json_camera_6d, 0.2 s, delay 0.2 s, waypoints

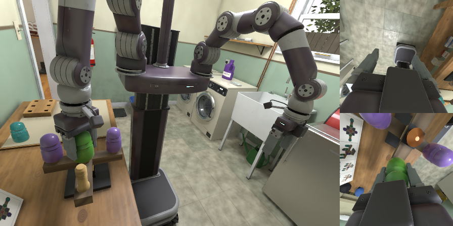R -254 103 456, -15 88 45, 44 -35 83, 55. L 390 126 574, -15 88 45, -90 7 -43, 94. Base. Camera 1351, 15 -88 -45
{"right": {"position": [-0.254, 0.103, 0.456], "rotation": [-0.887, -0.319, 0.334, 0.438, -0.353, 0.827], "gripper": 0.055}, "left": {"position": [0.390, 0.126, 0.574], "rotation": [0.407, 0.473, -0.782, -0.901, 0.068, -0.428], "gripper": 0.094}, "base": [0.000, 0.000, 0.000]}

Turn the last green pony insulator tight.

{"right": {"position": [-0.254, 0.104, 0.455], "rotation": [-0.775, -0.385, 0.500, 0.615, -0.282, 0.736], "gripper": 0.045}, "left": {"position": [0.389, 0.125, 0.574], "rotation": [0.407, 0.472, -0.782, -0.901, 0.067, -0.429], "gripper": 0.094}, "base": [0.001, 0.000, 0.000]}
